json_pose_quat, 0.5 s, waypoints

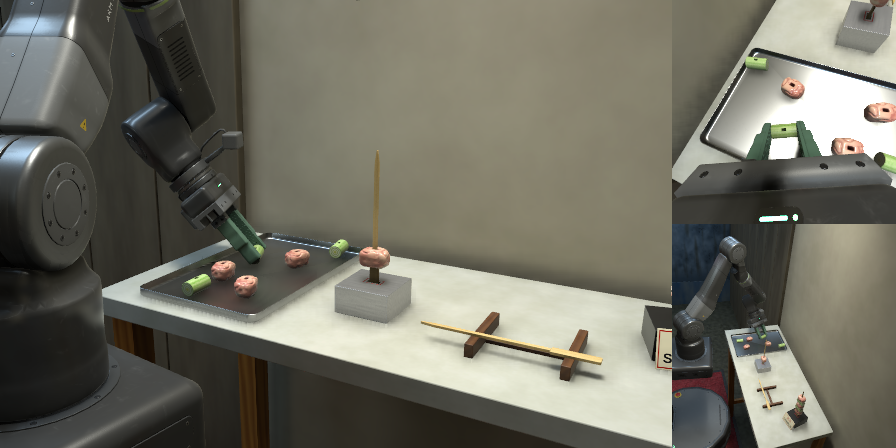R 469 93 21, 33 -53 -78, -85 -53 0, 34. Camera -230 -580 332, 77 57 -27, 60 -80 0
{"arm": {"position": [0.469, 0.093, 0.021], "rotation": [0.163, 0.826, -0.455, 0.291], "gripper": 0.034}}

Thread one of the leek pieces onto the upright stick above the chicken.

{"arm": {"position": [0.456, 0.065, 0.080], "rotation": [0.063, 0.863, -0.363, 0.347], "gripper": 0.032}}
